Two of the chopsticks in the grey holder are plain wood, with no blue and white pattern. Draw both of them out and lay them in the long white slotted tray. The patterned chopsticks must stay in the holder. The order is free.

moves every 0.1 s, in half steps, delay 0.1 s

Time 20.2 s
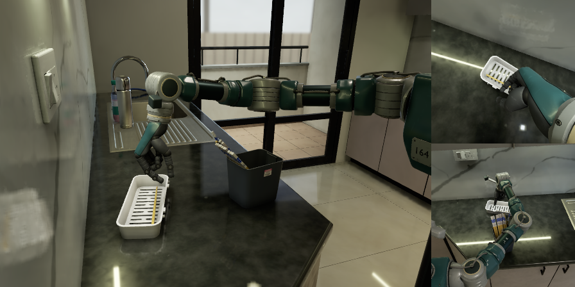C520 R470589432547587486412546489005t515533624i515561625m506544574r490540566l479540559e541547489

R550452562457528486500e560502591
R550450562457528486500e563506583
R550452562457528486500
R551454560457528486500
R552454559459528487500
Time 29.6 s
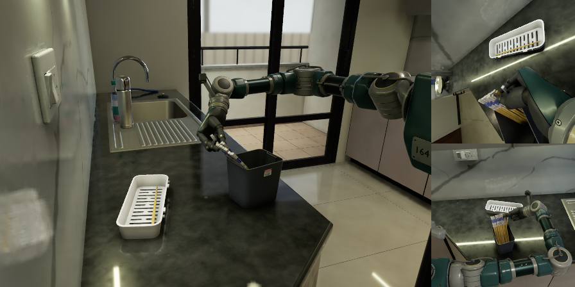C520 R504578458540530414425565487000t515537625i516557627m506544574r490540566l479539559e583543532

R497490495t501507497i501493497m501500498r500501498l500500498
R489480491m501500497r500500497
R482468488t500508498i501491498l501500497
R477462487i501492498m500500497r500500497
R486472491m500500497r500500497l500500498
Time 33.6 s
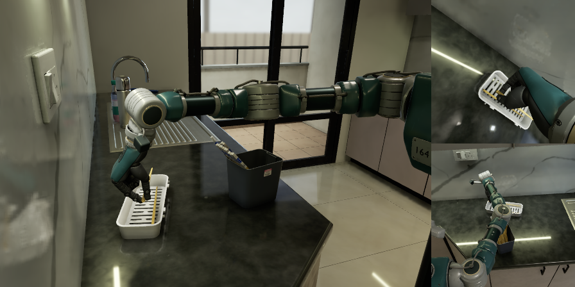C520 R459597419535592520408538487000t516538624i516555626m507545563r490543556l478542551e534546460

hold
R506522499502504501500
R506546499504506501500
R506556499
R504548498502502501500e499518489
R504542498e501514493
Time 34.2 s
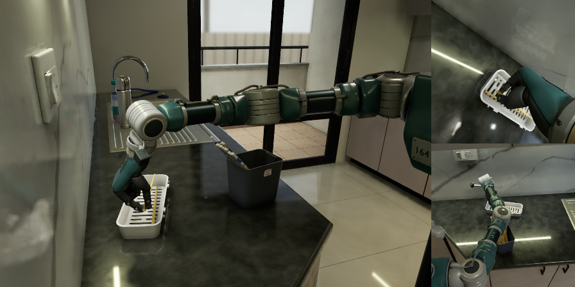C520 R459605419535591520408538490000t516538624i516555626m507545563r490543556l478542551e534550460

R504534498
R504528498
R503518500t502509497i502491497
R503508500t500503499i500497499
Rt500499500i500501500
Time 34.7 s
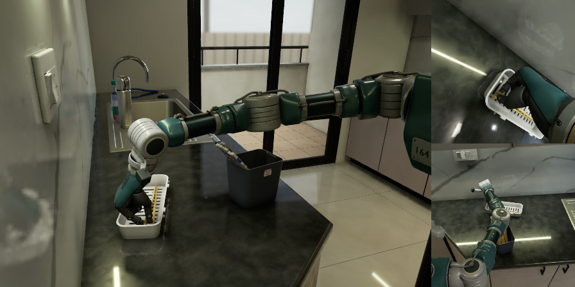C520 R459613418535591520408537490000t516538624i516555626m507545563r490543556l478542551e534553459

Rt500499500
Rt500498500i500502500
Rt501498500i500502500
Rt500495500i499505500m500500502r500499501l500499501
Rt500497500m500501504r500500503
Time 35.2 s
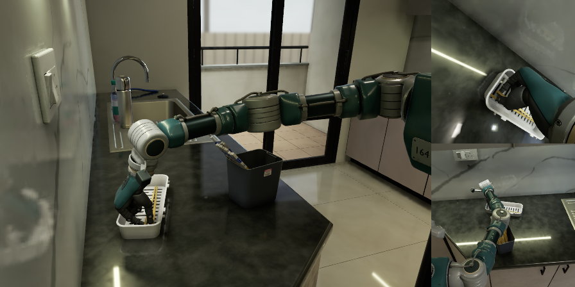C520 R459614418535592520408537490001t515536625i516558626m507545563r490543556l478542551e534553459

Ri499503500m500499506r500499504l501498505
Rm500499503r500497505l501499503
Rm500497505r500498506l500500504
Ri500499499m500499504r500500504l500499504
Rm499500505r500501503
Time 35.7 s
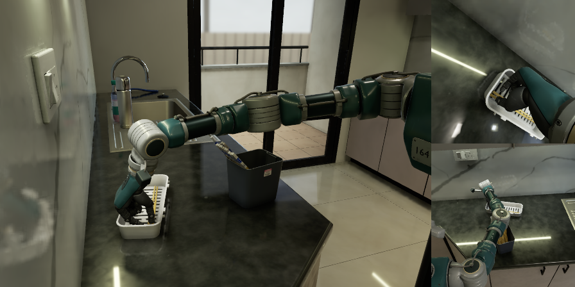C520 R459614419535592520408537490005t515533625i515562626m507544568r490541561l479540555e534553459

Rm499500502r500500502l501499503
Rm500500502
R503494500m500500501
R504470501
R506440502t500497500i500503500
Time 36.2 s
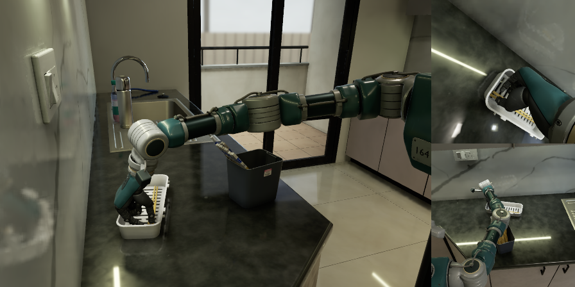C520 R459614419535592520408537490004t515533625i515561625m506543574r490540566l479539559e534553459

R509424505t500492500i500508500
R516422506t500486500i500514500
R531422507t500484500i500516500
R545420509e503468544
R554418511e506464549
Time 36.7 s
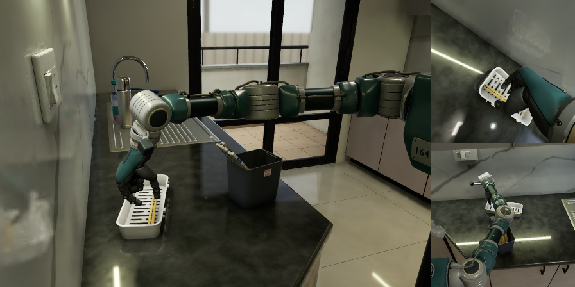C520 R462596420534592520407537490023t515521625i516573625m506543574r490540566l479539559e534546465

R556424510
R539450506
hold
hold
hold
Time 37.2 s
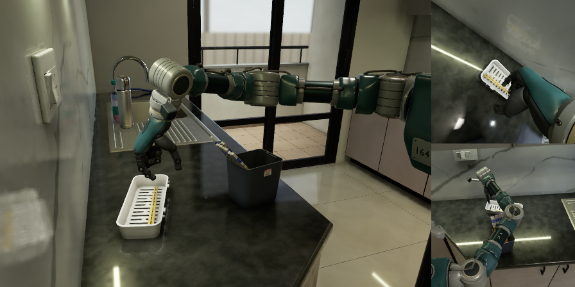C520 R472581423534592520407536491032t515514625i516579625m506543574r490540566l479539559e536540475

hold
hold
hold
hold
hold
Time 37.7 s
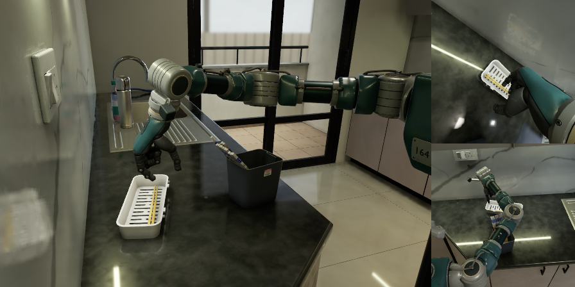C520 R471581422535592520408537491032t515514625i516579625m506543574r490540566l479539559e536540475

hold
hold
hold
hold
hold
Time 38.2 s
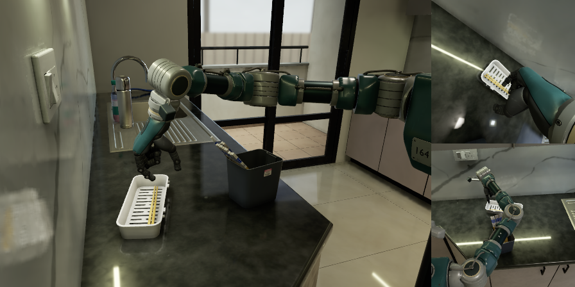C520 R471582422535592520408537491032t515514625i516579625m506543574r490540566l479539559e536540475

done
